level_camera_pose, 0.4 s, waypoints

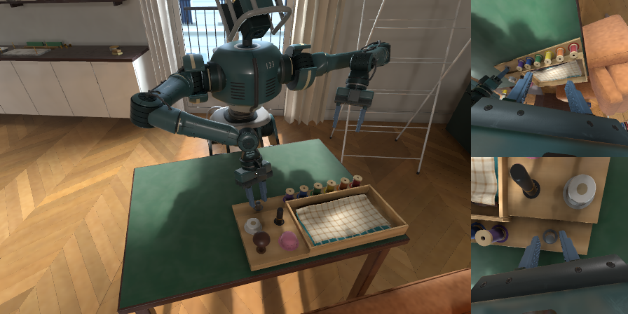R 55 624 587, 15 96 -25, -86 0 -52, 36. L 358 459 758, -21 85 -49, 92 0 -40, 62. Base. Camera 666, -2 61 80, 100 3 0
R514656397515596475414500448036 L590615440479585451592500460062 B500500500

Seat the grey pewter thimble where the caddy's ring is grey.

R510623406530588463421501438036
